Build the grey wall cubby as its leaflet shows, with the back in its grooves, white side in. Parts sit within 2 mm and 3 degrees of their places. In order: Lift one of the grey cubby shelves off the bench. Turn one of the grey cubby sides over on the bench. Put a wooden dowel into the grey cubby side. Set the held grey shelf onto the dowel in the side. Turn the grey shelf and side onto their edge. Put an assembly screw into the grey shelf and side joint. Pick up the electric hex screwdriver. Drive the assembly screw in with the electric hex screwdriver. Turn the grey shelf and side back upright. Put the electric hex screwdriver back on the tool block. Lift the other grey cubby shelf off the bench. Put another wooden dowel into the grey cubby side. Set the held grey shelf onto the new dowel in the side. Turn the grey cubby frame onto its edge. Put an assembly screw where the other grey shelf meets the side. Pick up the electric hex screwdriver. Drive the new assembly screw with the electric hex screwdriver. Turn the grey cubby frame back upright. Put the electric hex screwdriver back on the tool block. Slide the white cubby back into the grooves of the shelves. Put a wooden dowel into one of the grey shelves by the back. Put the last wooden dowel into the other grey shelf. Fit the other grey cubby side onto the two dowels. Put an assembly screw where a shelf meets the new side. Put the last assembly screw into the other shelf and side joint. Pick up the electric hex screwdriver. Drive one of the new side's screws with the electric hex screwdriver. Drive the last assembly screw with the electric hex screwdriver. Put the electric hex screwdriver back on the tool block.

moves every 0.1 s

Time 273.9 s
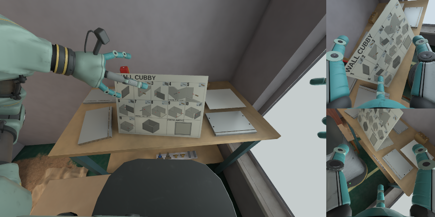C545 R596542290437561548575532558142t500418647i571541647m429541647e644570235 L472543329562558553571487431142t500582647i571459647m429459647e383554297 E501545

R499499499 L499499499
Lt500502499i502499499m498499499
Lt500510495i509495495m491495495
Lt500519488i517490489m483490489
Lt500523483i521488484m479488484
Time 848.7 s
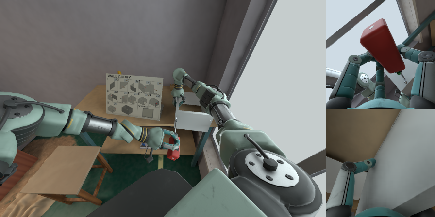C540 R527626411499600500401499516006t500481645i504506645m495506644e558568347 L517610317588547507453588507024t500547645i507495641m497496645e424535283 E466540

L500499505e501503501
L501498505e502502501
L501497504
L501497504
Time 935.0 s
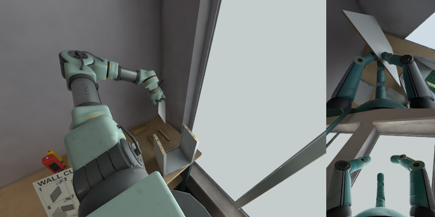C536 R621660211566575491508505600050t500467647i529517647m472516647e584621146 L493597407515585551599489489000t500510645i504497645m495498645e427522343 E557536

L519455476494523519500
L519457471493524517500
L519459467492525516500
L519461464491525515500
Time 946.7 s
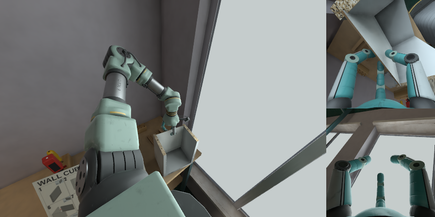C536 R620660211566575491508505600050t500467647i529517647m472516647e584622147 L512625363500600507538506408023t500520647i517490647m483491646e458521355 E557536

Li501500500
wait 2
Lt500503501i503498501m497498501
Lt500518505i516491505m484491505
Lt500540505i535480505m465480505
Lt500552500i546473500m453473500
Lt500541496i540477495m459476496
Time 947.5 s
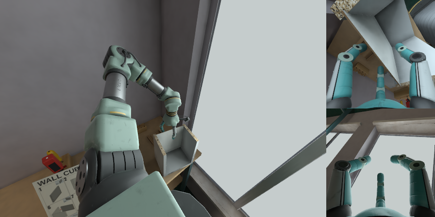C536 R620660211566575491508505600050t500467647i529517647m472516647e584621147 L512625363500600507538506408091t500556652i546474653m455474652e458521355 E557536

Lt500526494
hold
hold
Lt500502500
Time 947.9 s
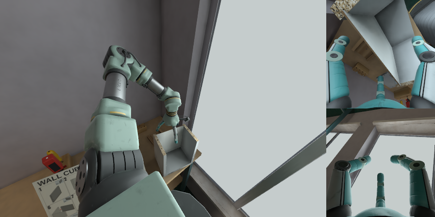C536 R620660211566575491508505600050t500467647i529517647m472516647e584622147 L512625363500600507538506408142t500581646i570460647m430459647e458521355 E557536

Lt500500501i499500500m500500499
L499495498t500486500i492505500m508504499
L499489498t500487500i489506500m510506500
L499478498i490506500m510506500
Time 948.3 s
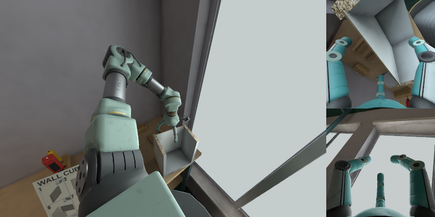C536 R620660211566575491508505600050t500467647i529517647m472516647e584622147 L512625363500600507538506408135t500574648i566462647m434462647e458521355 E557536

L500465499t500494499i490506500m510506500
L499456498t500495500i490506500m510506500
L500450498t500495500i490506500m510506500
L499454498t500494500i490506500m510506500
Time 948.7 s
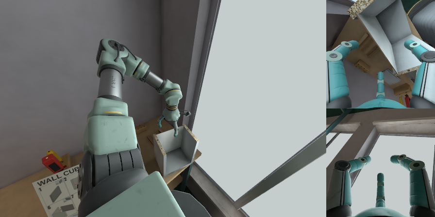C536 R620660211566575491508505600050t500467647i529517647m472516647e584622146 L512613363500600507538506408107t500564647i551470647m448470647e454515352 E557536

L499462498t500493500i490506500m510506500
L499474499t500492500i490506500m510506500
Lt500492500i490506497m510506498
Lt500491500i490506493m510506494
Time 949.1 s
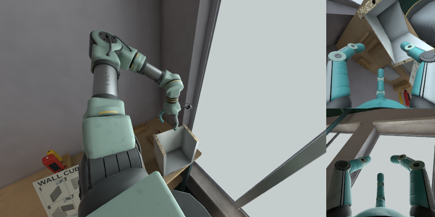C536 R620660211566575491508505600050t500467647i529517647m472516647e584621147 L512604363500600507538506408083t500556647i540477646m459476647e452510349 E557536

Lt500491500i490506489m510506490
Lt500492500i489506489m511506488
Lt500489494i490505492m510506491
Lt500488490i491505496m510505495
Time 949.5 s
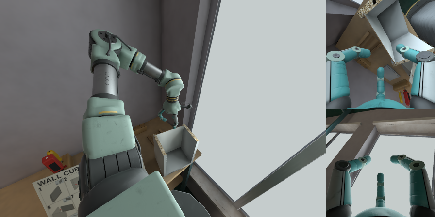C536 R620660211566575491508505600050t500467647i529517647m472516647e584621147 L512604363500600507538506408055t500545646i527485634m472484634e452509348 E557536

Lt500488488i492505498m509505498
Lt500488490i489506499m511506499 B502500506
Lt500491495i495503500m509505500 B508500521
Lt500493498i496502500m504503500 B515500540
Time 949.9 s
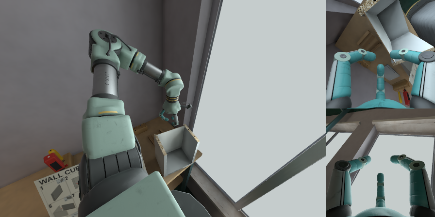C536 R621660212566575491508505600050t500467647i529517647m472516647e585622147 L512603363500600507538506408029t500529633i517490633m484490633e453509349 E557536

Lt500495500i497502500m503502500 B520500556
Lt500495500 B523500565
Lt500494500 B525500567
Lt500493500 B523500561
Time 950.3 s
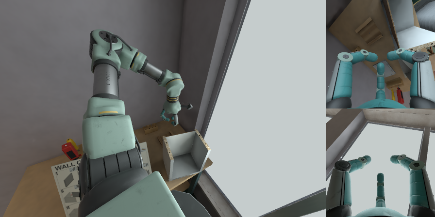C536 R621660212566575491508505600050t500467647i529517647m472516647e584621147 L512604363499600507538506408020t500523633i514492633m486492633e452509349 E557536

Lt500494500 B518500549
Lt500495500 B511500531
Lt500498498i495503497m504502497
Lt500499500i499500500m501500500
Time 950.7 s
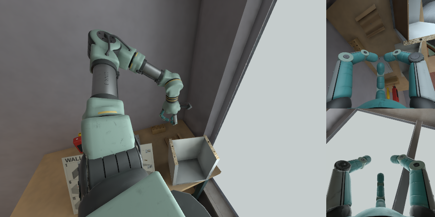C536 R620660211565575491508505600050t500467647i529517647m472516647e583622145 L511604362500600506538506408015t500516633i513493632m487492632e450509347 E557536

Lt500499500m500500501
hold
Li502499501m499499501
hold
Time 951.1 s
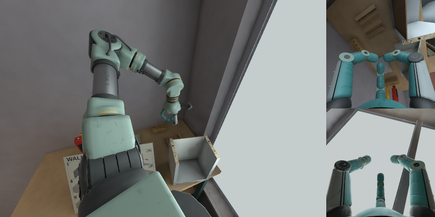C536 R621660211566575491508505600050t500467647i529517647m472516647e584622147 L512603363500600507538506408014t500515633i512493632m487493633e453509349 E557536

hold
hold
hold
hold
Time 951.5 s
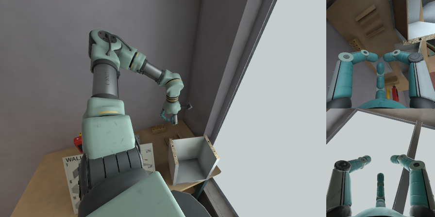C536 R620660211566575491508505600050t500467647i529517647m472516647e584622146 L512604363500600507538506408015t500515633i513492633m487492633e452509348 E557536

hold
hold
hold
L499498500
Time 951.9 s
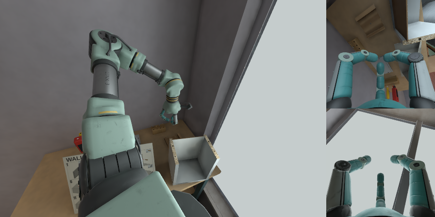C536 R620660211566575491508505600050t500467647i529517647m472516647e584621147 L512604363500600507538506408015t500515633i513492633m487492633e452509349 E557536

L497498502
L495497506501498499500
L492497511501497499500
L488496517502496498500
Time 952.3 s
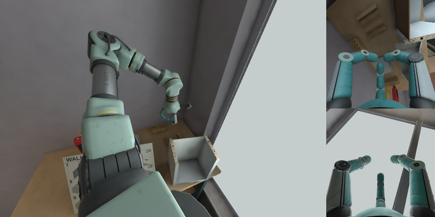C536 R620660211566575491508505600050t500467647i529517647m472516647e584622147 L511603365500600507539506408015t500515633i513492633m487492633e451510348 E557536

L484496522502495498500
L480496527502495497500e478511498
L476497530502494497500e475515498
L472498533502493496500e472519498
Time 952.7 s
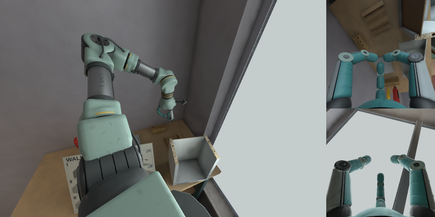C536 R620660211566575491508505600050t500467647i529517647m472516647e584621147 L506603372502600509544507410015t500515633i513492633m487492633e444512347 E557536

L469501535501492496500e472521498
L466504536501492496500e472524498
L464508536500492496500e473529499
L462513534499493496500e474532499
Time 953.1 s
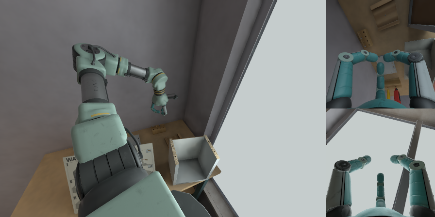C536 R620660211566575491508505600050t500467647i529517647m472516647e584621147 L497604384506599510551505414015t500515633i513492633m487492633e435519346 E557536

L462518532498493497500e476536500
L463524529497495497500e479540501
L467529526497496497500e483544503
L471534523496497497500e488547505
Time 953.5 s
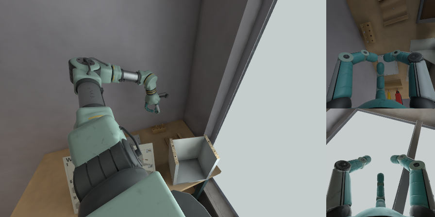C536 R621660211566575491508505600050t500467647i529517647m472516647e584621147 L486610393510599507557501418015t500515633i513492633m487492633e428530346 E557536

L477537520495499497500e493548506
L483540517495501498500e499549508
L490541514494503498500e507547511
L497541513495505499500e513544513
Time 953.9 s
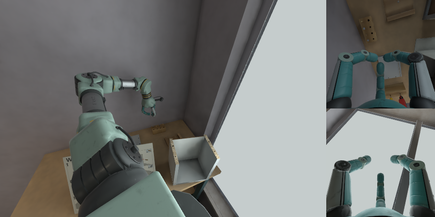C536 R621660211566575491508505600050t500467647i529517647m472516647e584621146 L480622399513599502557494418015t500515633i513492633m487492633e427544348 E557536

L504539512495506499500
L510535511496508500500
L515530511496509501500e528536515
L518525511497511501500e532529515
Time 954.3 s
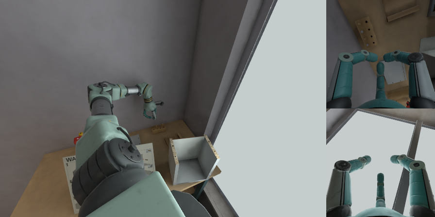C536 R621660211566575491508505600050t500467647i529517647m472516647e584621146 L482634403513599495551489414015t500515633i513492633m487492633e433556352 E557536

L522518513498512502500e537521515
L524511514500512502500e539513516
L525505516501512503500e541508515
L524499517502512504500e540503513
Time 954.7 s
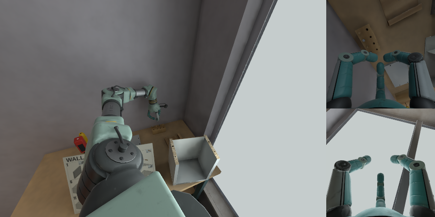C536 R621660211566575491508505600050t500467647i529517647m472516647e584621146 L488639407511599492541488410015t500515633i513492633m487492633e443562356 E557536

L523493518503512504500e540499513
L522488518503511504500e537498510
L520484518504510504500e535493509
L517481517504509504500
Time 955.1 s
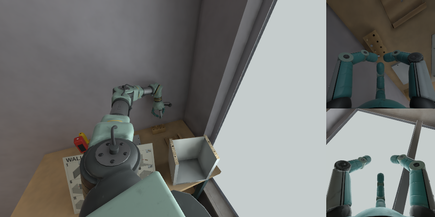C536 R620660211566575491508505600050t500467647i529517647m472516647e584621146 L495638413506600493529492405015t500515633i513492633m487492633e454561359 E557536

L515480516505508504500
L512480514504507503500
L510481512504506503500e521492504
L508483510503504502500e519491503
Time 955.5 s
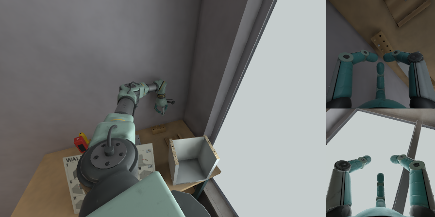C536 R620660211566575491508505600050t500467647i529517647m472516647e584621146 L499633418502600497522497402015t500515633i513492633m487492633e461559361 E557536

L506485507503503502500
L504489505
hold
hold
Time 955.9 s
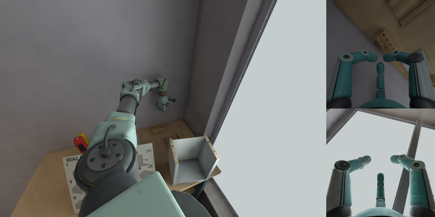C536 R620660211566575491508505600050t500467647i529517647m472516647e584621146 L501629421500600500519500402015t500515633i513492633m487492633e464556362 E557536

hold
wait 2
R500504499e501505501 L500502498e503504500
R500511499e501512501 L500509498e503511500
R499520499e501521501 L500519498e503521500
